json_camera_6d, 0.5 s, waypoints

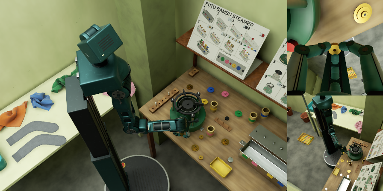R 241 241 1756, 10 60 80, -30 78 -55, 20, tips 0 -19 151, 15 9 151, -16 9 151. Base. Camera 1648, -11 -60 -79
{"arm": {"position": [0.241, 0.241, 1.756], "rotation": [0.949, 0.185, -0.254, -0.299, 0.782, -0.548], "gripper": 0.020, "thumb": [0.000, -0.019, 0.151], "index": [0.015, 0.009, 0.151], "middle": [-0.016, 0.009, 0.151]}, "base": [0.000, 0.000, 0.000]}

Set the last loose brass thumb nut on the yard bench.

{"arm": {"position": [0.250, 0.297, 1.804], "rotation": [0.862, 0.338, -0.378, -0.495, 0.719, -0.488], "gripper": 0.006, "thumb": [0.000, 0.000, 0.141], "index": [-0.006, -0.006, 0.137], "middle": [0.005, -0.005, 0.138]}, "base": [0.000, 0.000, 0.000]}
